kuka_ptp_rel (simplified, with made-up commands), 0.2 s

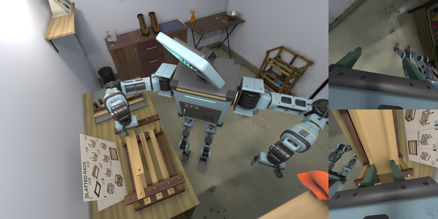R joints 107 62 -71 114 99 -109 13, 409 -320 336, 0 -2 -100, 65 -76 1, 38. L joints 116 101 -117 134 -103 79 -145, 261 435 135, 0 0 -100, 0 -100 0, 110. Torso joints 484. Base. Camera 728 93 1084, -56 -31 -77, -38 92 -9

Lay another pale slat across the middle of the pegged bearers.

R: PTP_REL {A1 3.19, A2 -7.55, A3 -6.75, A4 -3.02, A5 -0.63, A6 4.65, A7 3.53}
R: GRIP(27.8)
L: PTP_REL {A1 0.04, A2 -0.06, A3 0.02, A4 0.07, A5 0.00, A6 0.06, A7 0.12}
